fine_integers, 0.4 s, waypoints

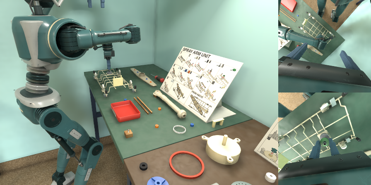R 412 -30 103, 1 0 -100, 67 74 1, 29. L 351 -27 493, 0 2 -100, -1 100 2, 110. Base. Camera -358 -994 466, 68 60 -42, 66 -75 0
41182,-3000,10301,11280,29204,134,2866,35098,-2667,49286,205,-31373,-265,11000,0,0,0

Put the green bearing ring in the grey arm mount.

41184,-2997,9250,11351,29191,137,139,35079,-2658,49251,205,-31373,-265,11000,-67,-38,-1
